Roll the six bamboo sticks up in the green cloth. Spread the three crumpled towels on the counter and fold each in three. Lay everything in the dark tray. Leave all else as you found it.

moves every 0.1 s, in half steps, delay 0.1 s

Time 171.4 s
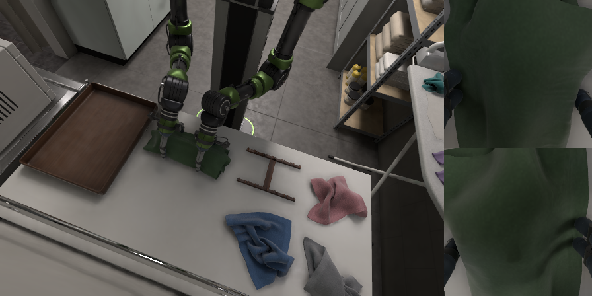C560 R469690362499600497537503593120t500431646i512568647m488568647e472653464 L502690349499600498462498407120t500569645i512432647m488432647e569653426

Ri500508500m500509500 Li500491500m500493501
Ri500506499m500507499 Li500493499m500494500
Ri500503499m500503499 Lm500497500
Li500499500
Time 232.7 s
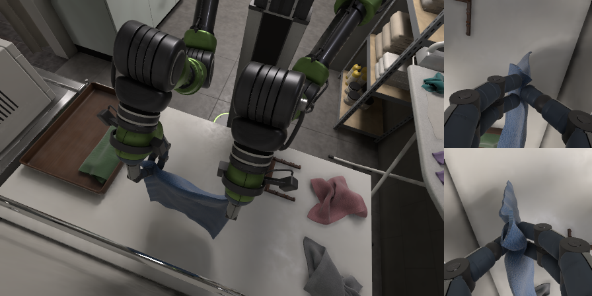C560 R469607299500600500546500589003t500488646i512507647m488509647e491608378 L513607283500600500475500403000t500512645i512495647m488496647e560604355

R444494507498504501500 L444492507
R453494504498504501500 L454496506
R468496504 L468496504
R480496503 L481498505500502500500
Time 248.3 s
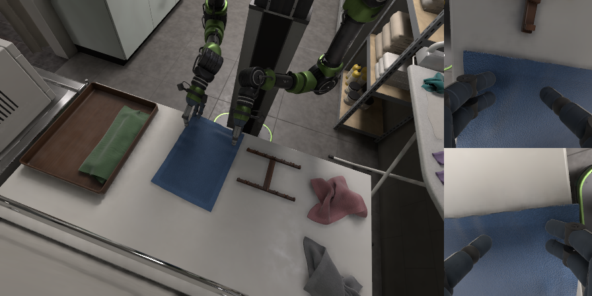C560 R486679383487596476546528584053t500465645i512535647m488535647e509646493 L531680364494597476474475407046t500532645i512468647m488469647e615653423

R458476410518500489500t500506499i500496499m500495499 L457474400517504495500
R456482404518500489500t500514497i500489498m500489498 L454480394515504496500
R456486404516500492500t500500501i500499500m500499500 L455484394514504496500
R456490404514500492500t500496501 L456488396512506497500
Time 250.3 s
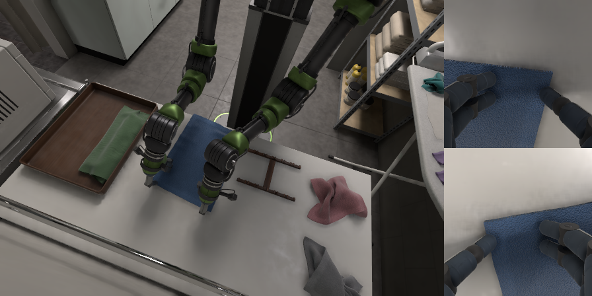C560 R462690325501600501548498588045t500468646i512531646m488530646e495646422 L508689304501600501463502407046t500532645i512469647m488469647e573637382

Li500500499
Rt500504500i500496500m500496500 Lt500496500i500505499m500504500
R501500502t500505500i500495500m500495500 Lt500495500m500505500
Rt500505500
Rt500505500i500495500m500495500 Lt500495500i500504500m500505500
Rt500505500i500495500m500495500 Lt500495500i500504500m500505500
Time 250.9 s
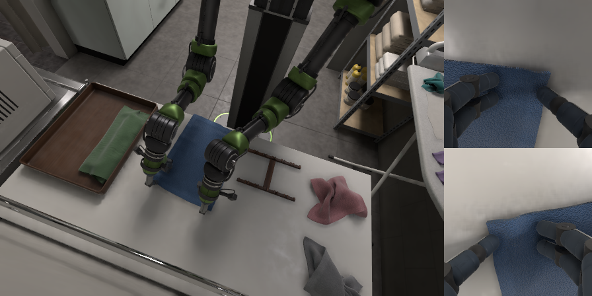C560 R462690325501600501548499588037t500472646i512527646m488526646e495646422 L507690304501600501463501407038t500528645i512473646m488473647e573637382

Rt500505500m500495500 Lt500495500m500505500
Rt500505500i500495500m500495500 Lt500495500i500504500m500505500
Rt500505500i500495500m500495500 Lt500495500i500504501m500505500
Rt500505500m500495500 Lt500495500m500505500
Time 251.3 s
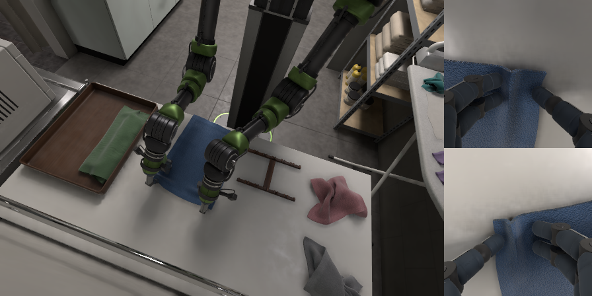C560 R462690325501600501548499588025t500479645i512521646m488521647e495646422 L507690304501600501463501407026t500521645i512477646m488478647e573637382

Rt500505500i500496500m500495500 Lt500495500i500504500m500505500
Rt500505500i500496500m500495500 Lt500495500i500505500m500505500
Rt500505500i500496500m500495500 Lt500495500i500505500m500505500
Rt500505500i500496500m500495500 Lt500495500i500505500m500505500
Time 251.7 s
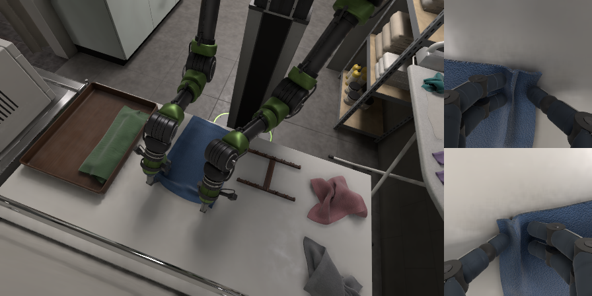C560 R462690325501600501548498588015t500484645i512517646m488516647e495646422 L507690304501600501463502407016t500516645i512482647m488483647e573637382

Rt500505500i500496500m500495500 Lt500495500i500505500m500505500
Rt500505500i500495500m500495500 Lt500495500i500505500m500506500
Rt500505500i500495500m500495500 Lt500495500i500505500m500506500
Rt500505500i500495500m500494500 Lt500495500i500505500m500506500
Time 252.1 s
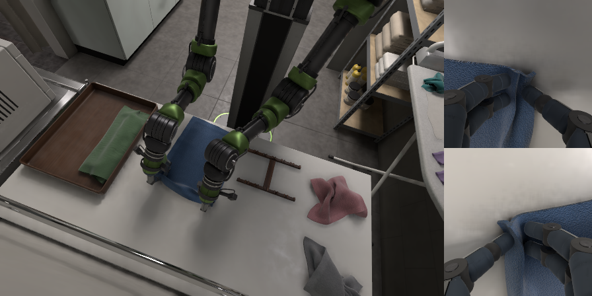C560 R462689325501600501548499588007t500488646i512514647m488512647e495646422 L507689304501600501463502407009t500512646i512485647m488486647e573637382

Rt500506500i500494500m500494500 Lt500494500i500506500m500507499
Rt500501499m500493499 Lt500499499i500507499m500508498
Ri500493499m500494499 Li500508499m500504498
Ri500492499m500497498 Lt500497498i500504498m500504498
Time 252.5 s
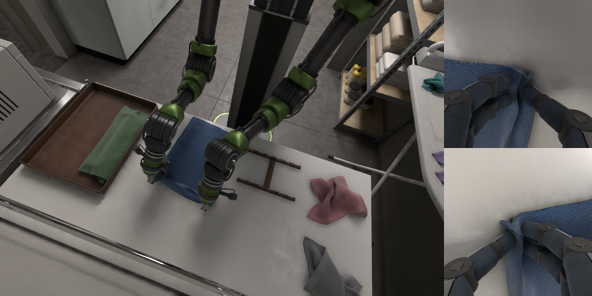C560 R462689325501600501548499588004t500489646i512511648m488510648e495646422 L507689304501600501463501407007t500512646i512488648m488489648e573637382

Ri500492499 Lt500490497i500507497m500508497
Rt500502500i500492499 Lt500484494i500510495m500512495
Rt500504499i500495498m500495499 Lt500481492i500514494m500515494
Rt500510496i500492496m500491497
Rt500516492i500487493m500486494 Lt500483492
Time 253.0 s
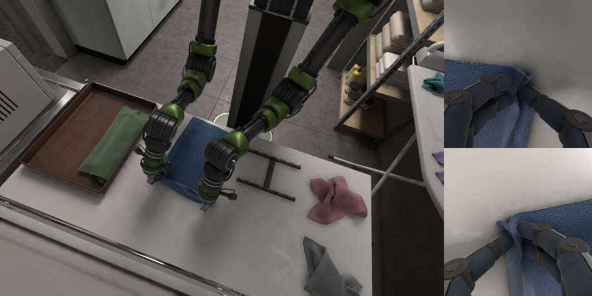C560 R462689325501600501548498588001t500489645i512507647m488508647e495646422 L507689304501600501463501407003t500509645i512489647m488489648e573637382

Rt500517492i500486493m500485494
Rm500486494
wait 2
R501500502 L502500501
R501494504498500501500 L503496503498500501500
R503488505497500503500 L505488505496500501500
R504480509495500503500 L507480511494500502500
R508470514491500504500 L508470514490500503500
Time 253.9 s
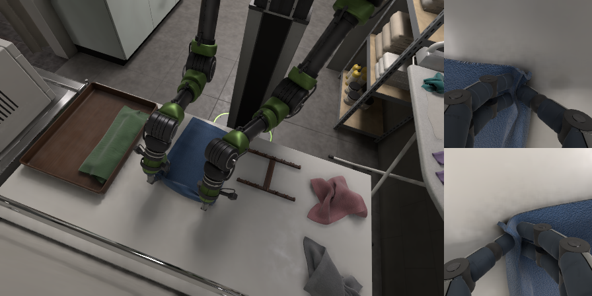C560 R462688326500600500548500588001t500489645i512507647m488508647e496646423 L508688304500600500463500407002t500507645i512488648m488489648e574638384

R509462520487500506500 L509464520487500506500
R513460527484500508500 L513460527483500507500
R515460533482500511500 L517460533479500508500
R518464537478500512500 L518464539478500510500
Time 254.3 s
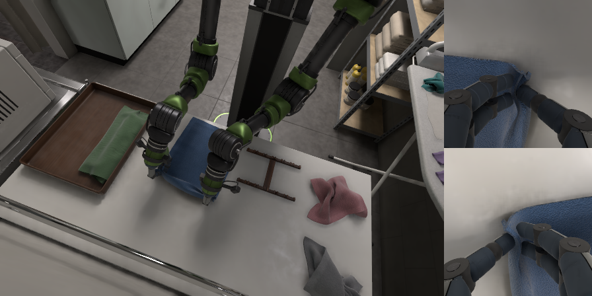C560 R464681330495599491548510587001t500489646i512507647m488508647e499649431 L509681308496599490463489408002t500508645i512488648m488489648e579642390

R519466541476500512500 L521468542476500510500
R522474546476500512500 L522474544476500510500
R523480548477502514500 L523480548473500509500
R523492550475502515500 L523492550473500509500
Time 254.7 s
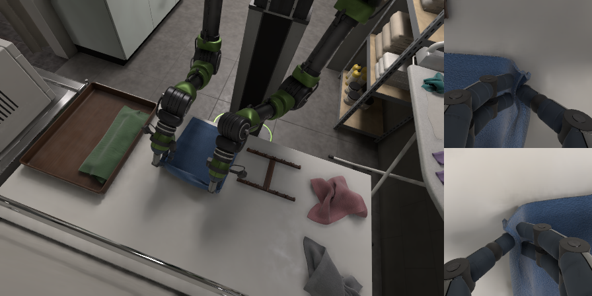C560 R467677336489597478547524585001t500489646i512506647m488508647e503652445 L512677314491597477464475410002t500508645i512488648m488489647e588648401

R523502550473500515500 L524502552472500512500
R523512550475500515500 L523512550472500512500
R523518550475500515500 L523518550474500511500
R523522548478500512500 L523522548477500508500
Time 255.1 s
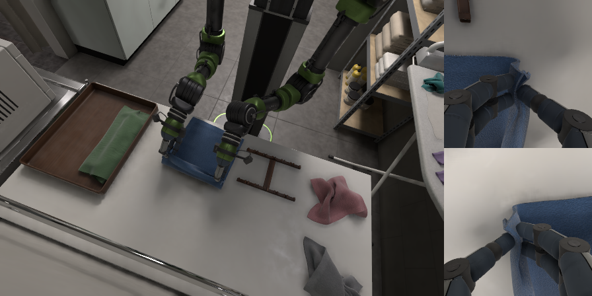C560 R471677345479590462544543579001t500489646i512506647m488508647e507653463 L516678324484590459467456416001t500508645i512489647m488490647e599652412

R520526546480500511500 L522526546479502508500
R519526541484500508500 L519528541483502507500
R517528535486500508500 L517528535485500506500
R513526527489498505500 L513524527489500505500
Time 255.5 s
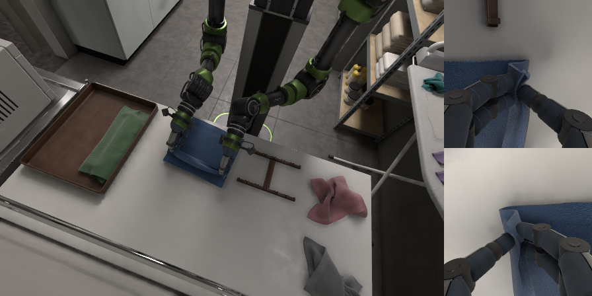C560 R474681351474585454541553574001t500488646i512506647m488507647e509651477 L519682330480585451468447422001t500508645i512489647m488490647e609653420

R510522522 L512522522493500504500
R506516515496500501500 L508516514
R505510511 L505510511
hold
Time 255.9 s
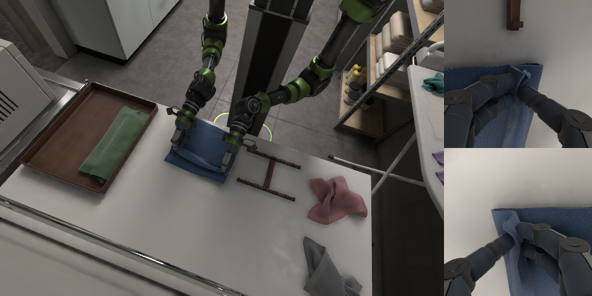C560 R476685355473582450540557572001t500488646i512506647m488507647e509650481 L521685334479582447469443424001t500508645i512489647m488490647e612653422

R501500504 L503502503
hold
R501500502
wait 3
L501500502498500501500
L500500500
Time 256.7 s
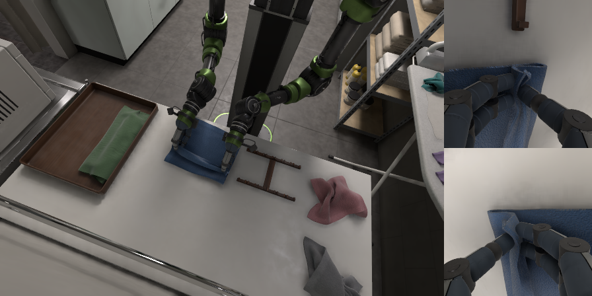C560 R476686355473582450540557572001t500488646i512506647m488507647e509650481 L521686334479582447469443424001t500508645i512489647m488490647e612653422

hold
hold
hold
R500496500497500503500 L500498500498500501500
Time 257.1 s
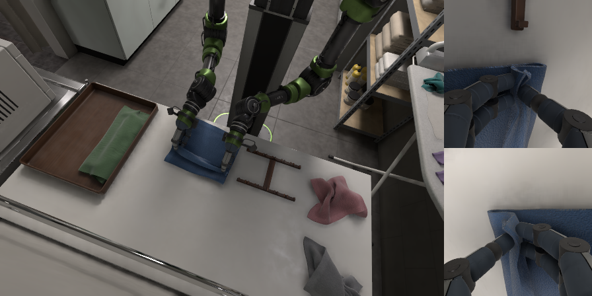C560 R476686355473582450540557572001t500488646i512506647m488507647e509650481 L521686334478582447469442424001t500508645i512489647m488490647e612653422

R499494498495500503500 L499496496494500502500
R497492497489500507500 L498492492489498505500
R496488493486500508500 L496488486485498506500
R496486491482500511500 L494486485481500507500
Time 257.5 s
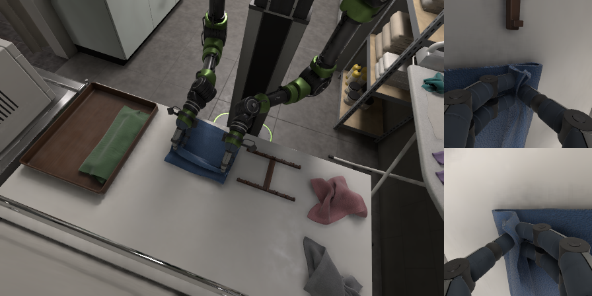C560 R475685354470579446538562569001t500488646i512506647m488507647e509650482 L520685332477578442471438427001t500508645i512489647m488490647e612653422

R496486491482500511500 L494486485481500507500
R498490492486500508500 L495488489485500506500
R499492496489500505500 L496492493489500505500
R499494498 L499494496
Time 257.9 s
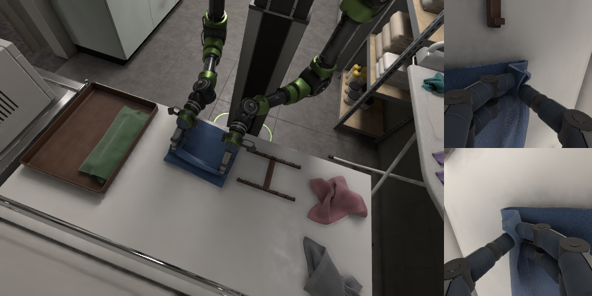C560 R475682352466571439534570563001t500488646i512506647m488507647e508649483 L519683330474571435473430434001t500508645i512489647m488490647e612653422

hold
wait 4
R499498502
hold
hold
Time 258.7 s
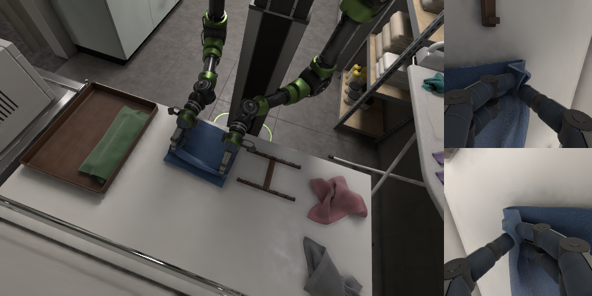C560 R474682352466571438534570562001t500488646i512506647m488507647e509649483 L519682329474571435473430434001t500508645i512489647m488490647e612653422

R501498504
hold
hold
Ri500488495 Li500513494
Rt500508495i500497497m500496497 Lt500494496i500505497m500505497
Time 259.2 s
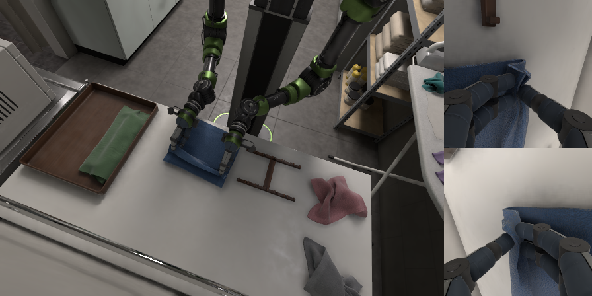C560 R474682352466571438534570562001t500488646i512506647m488507647e509649483 L519682329474571435473430434001t500508645i512489647m488490647e612653422

Rt500492499i500513500m500512500 Lt500511499i500491499m500490499
Rt500481500i500524500m500522500 Lt500522500i500481500m500480500
Rt500479500i500525500m500524500 Lt500524501i500480500m500478500
Ri500517500m500517500 Li500485500m500484500
Rt500494500m500508500 Lt500507500i500494500m500493500
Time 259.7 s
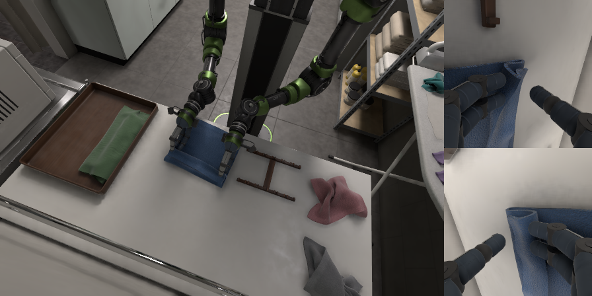C560 R474682352466571438534570562043t500469645i512529646m488529647e509649483 L519682329474571434473429434043t500531646i512471647m488471647e612653422

Rm500502500
hold
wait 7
R501492504504500499500t500508500i500492500m500492500 L501492504504500499500t500491500i500509500m500509500
R502484506507502496500t500501500i500499500m500499500 L502484506508500498500t500498500i500502500m500502500
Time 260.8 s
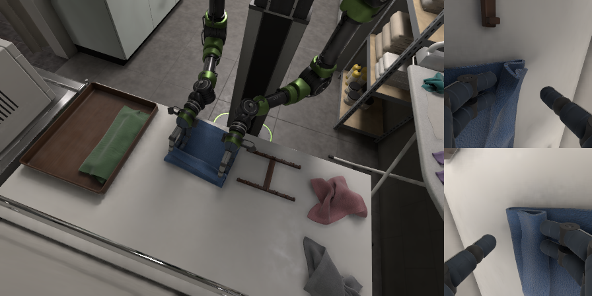C560 R474682353466572439535570563040t500471646i512529646m488528647e509649483 L519682330474572435473430433040t500529646i512472647m488472647e612653422

R500472508516502492500t500506499i500496500m500495499 L502472506517500493500t500493499i500506499m500505499
R500468506523500486500t500505500i500496500m500495500 L501468504524500490500t500495500i500506500m500505500
R497472497532500481500t500505500m500495500 L495470497534500487500i500505500m500505500
R494480485536498480500t500504500i500496500m500496500 L491476488537500484500t500496500i500505500m500504500
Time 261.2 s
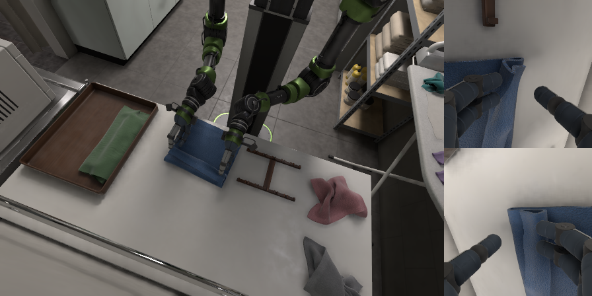C560 R474677353472582451541557571031t500476645i512525646m488524646e509650480 L519677330479582447470443423029t500523645i512478647m488477647e609653420

R488488470540498479500t500503500i500496500m500496500 L487482473541500483500i500502500m500501500
R485492458540498479500t500501500i500500501m500499500 L483486461541500483500t500493498i500506499m500505499
R481494451539498477500t500506498i500496499m500495499 L480490456543500482500t500499500i500501500m500503500
R480494449539498477500t500501500i500497500m500498500 L480494454543502482500t500496499i500504499m500504499
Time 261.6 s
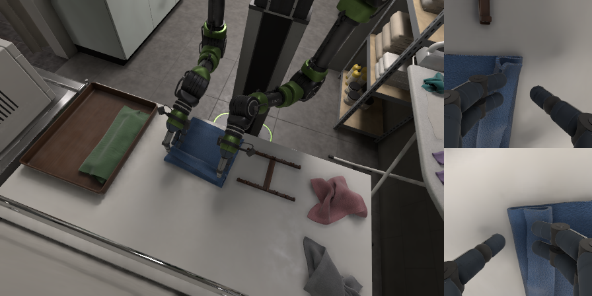C560 R471676347483594469546535582027t500478645i512523647m488521646e507653460 L516676324487594467466465413021t500519644i512481646m488480646e596651410

R481496453539500477500t500504499i500496499m500497499 L482496455541502483500t500502501i500499500m500500501
R482500455540500479500t500498501i500499500m500500501 L482500457542500485500
R483508459540500479500t500504499i500497499m500497499 L484504457542500485500
R483512459538500480500t500498501i500500501m500501501 L485510458541500483500
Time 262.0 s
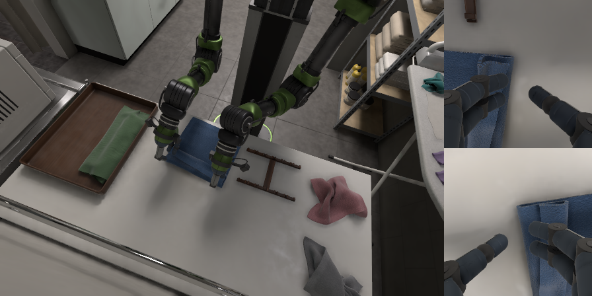C560 R468677339496600493548508587022t500480645i512520646m488519646e501651437 L513676317497600492463492408023t500521645i512481646m488480647e582645395

R484518463536500480500 L485514460537500484500
R487518466530500482500 L487516466534500487500
R490516476524500488500 L491512475525500491500
R494510485516500492500 L496508485517500493500
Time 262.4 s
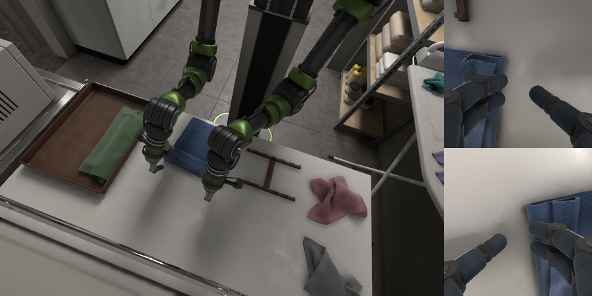C560 R465681333508599514548484586024t500479645i512520647m488520647e495645421 L511679310506599515463516409024t500521645i512481646m488479647e573636382

L500502494
R500500500
hold
hold
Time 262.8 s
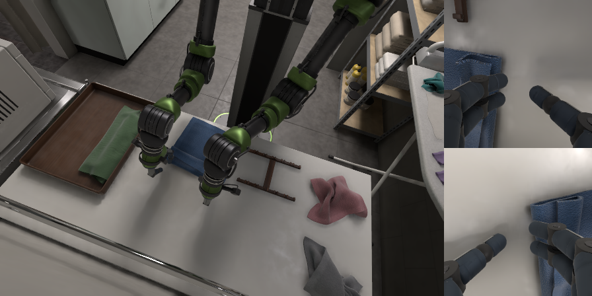C560 R465681332509598517547481586024t500479645i512520647m488520647e494644419 L511680310507598517463519409024t500521645i512481646m488479647e571634379

hold
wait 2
R504498501
hold
hold
